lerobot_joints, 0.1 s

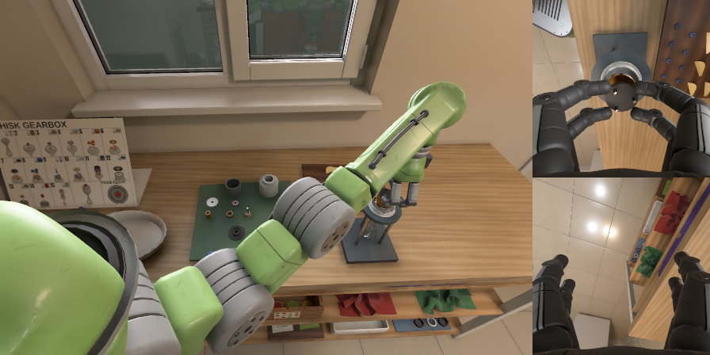R joints 30 0 94 24 107 162 27, 474 -426 185, 0 0 -100, 64 77 0, 126, tips 18 -74 147, 18 74 147, -18 74 147, -18 -74 147. L joints -24 46 50 16 60 -147 -70, 614 -39 217, 0 0 -100, 89 45 0, 23, tips 19 20 131, 18 -19 131, -18 -19 131, -18 20 131. Torso joints 702. Base. Head 28 46. Camera 106 36 711, 61 33 -72, 47 -88 0
{"right_j1.pos": 30.2, "right_j2.pos": -0.3, "right_j3.pos": 94.0, "right_j4.pos": 24.2, "right_j5.pos": 107.2, "right_j6.pos": 162.4, "right_j7.pos": 26.8, "right_grip.pos": 100, "right_thumb_x.pos": 18.4, "right_thumb_y.pos": -73.8, "right_thumb_z.pos": 146.7, "right_index_x.pos": 18.4, "right_index_y.pos": 73.7, "right_index_z.pos": 146.7, "right_middle_x.pos": -18.4, "right_middle_y.pos": 73.7, "right_middle_z.pos": 146.7, "right_ring_x.pos": -18.4, "right_ring_y.pos": -73.7, "right_ring_z.pos": 146.7, "left_j1.pos": -23.9, "left_j2.pos": 46.2, "left_j3.pos": 50.0, "left_j4.pos": 16.5, "left_j5.pos": 59.6, "left_j6.pos": -147.3, "left_j7.pos": -69.9, "left_grip.pos": 18, "left_thumb_x.pos": 18.9, "left_thumb_y.pos": 19.8, "left_thumb_z.pos": 130.6, "left_index_x.pos": 18.4, "left_index_y.pos": -18.8, "left_index_z.pos": 131.0, "left_middle_x.pos": -18.4, "left_middle_y.pos": -18.7, "left_middle_z.pos": 130.8, "left_ring_x.pos": -18.4, "left_ring_y.pos": 19.7, "left_ring_z.pos": 131.1, "t1.pos": 702.5, "forward.pos": 0.0, "left.pos": 0.0, "turn_left.pos": 0.0, "pan.pos": 28.0, "tilt.pos": 45.8}

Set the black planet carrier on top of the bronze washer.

{"right_j1.pos": 30.2, "right_j2.pos": -0.3, "right_j3.pos": 94.0, "right_j4.pos": 24.2, "right_j5.pos": 107.2, "right_j6.pos": 162.4, "right_j7.pos": 26.8, "right_grip.pos": 100, "right_thumb_x.pos": 18.4, "right_thumb_y.pos": -73.8, "right_thumb_z.pos": 146.7, "right_index_x.pos": 18.4, "right_index_y.pos": 73.6, "right_index_z.pos": 146.7, "right_middle_x.pos": -18.4, "right_middle_y.pos": 73.6, "right_middle_z.pos": 146.7, "right_ring_x.pos": -18.4, "right_ring_y.pos": -73.6, "right_ring_z.pos": 146.7, "left_j1.pos": -23.9, "left_j2.pos": 45.7, "left_j3.pos": 49.9, "left_j4.pos": 16.9, "left_j5.pos": 59.4, "left_j6.pos": -147.0, "left_j7.pos": -70.2, "left_grip.pos": 6, "left_thumb_x.pos": 18.8, "left_thumb_y.pos": 15.7, "left_thumb_z.pos": 128.6, "left_index_x.pos": 18.4, "left_index_y.pos": -9.1, "left_index_z.pos": 126.8, "left_middle_x.pos": -18.4, "left_middle_y.pos": -10.0, "left_middle_z.pos": 126.8, "left_ring_x.pos": -18.4, "left_ring_y.pos": 9.5, "left_ring_z.pos": 126.0, "t1.pos": 702.5, "forward.pos": 0.0, "left.pos": 0.0, "turn_left.pos": 0.0, "pan.pos": 28.0, "tilt.pos": 45.8}
